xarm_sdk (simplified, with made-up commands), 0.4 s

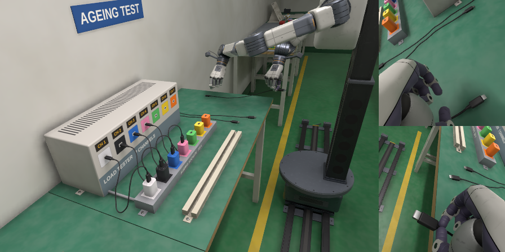R 276 214 77, -12 4 -99, 30 95 0, 0, tips 17 38 106, 19 51 108, 7 45 62, -10 43 55, -22 42 50. L 633 213 57, 12 0 -99, 0 -100 0, 10, tips 18 -29 106, 18 -65 108, 7 -44 74, -10 -40 66, -21 -39 59. Base. Camera 124 1557 608, 40 -78 -49, -90 -42 -7
right.set_servo_cartesian([276.2, 214.2, 76.9, 179.9, -7.0, 162.6])
right.set_gripper_position(0)
right.move_thumb(17.4, 38.0, 106.5)
right.move_index(19.1, 51.2, 108.2)
right.move_middle(6.6, 45.2, 62.2)
right.move_ring(-10.1, 43.3, 55.3)
right.move_little(-22.0, 42.5, 50.3)
left.set_servo_cartesian([632.8, 213.0, 57.0, 180.0, -7.0, 0.0])
left.set_gripper_position(87)
left.move_thumb(17.9, -29.3, 106.4)
left.move_index(17.7, -64.6, 108.0)
left.move_middle(6.5, -43.5, 73.7)
left.move_ring(-9.6, -40.3, 66.0)
left.move_little(-21.3, -38.9, 59.3)
base.move(0.0, 0.0, 0.0)

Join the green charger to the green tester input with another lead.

right.set_servo_cartesian([276.5, 214.0, 77.0, 179.9, -7.0, 162.7])
right.move_thumb(18.4, 49.1, 100.4)
right.move_index(21.6, 39.7, 100.7)
right.move_middle(6.6, 44.7, 62.3)
right.move_ring(-10.2, 43.6, 55.1)
right.move_little(-21.5, 42.2, 50.1)
left.set_servo_cartesian([632.4, 212.8, 43.8, 180.0, -7.0, -0.5])
left.move_thumb(18.0, -28.5, 106.6)
left.move_index(17.9, -64.7, 108.1)
left.move_middle(6.5, -43.8, 73.3)
left.move_ring(-9.7, -40.4, 66.2)
left.move_little(-20.7, -39.7, 58.7)
base.move(0.0, 0.2, 0.0)
